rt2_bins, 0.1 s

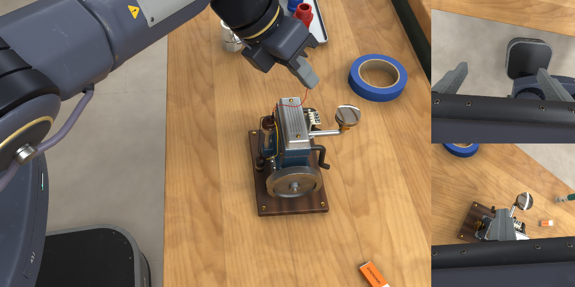R 639 68 194, 58 -14 -80, 36 -84 41, 0. L 368 314 347, 0 0 -100, 0 -100 0, 110. Camera 462 -334 652, 4 56 -83, 99 -14 -4

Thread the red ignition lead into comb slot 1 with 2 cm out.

0 132 121 126 145 127 109 255 128 128 128 128 128 128 0
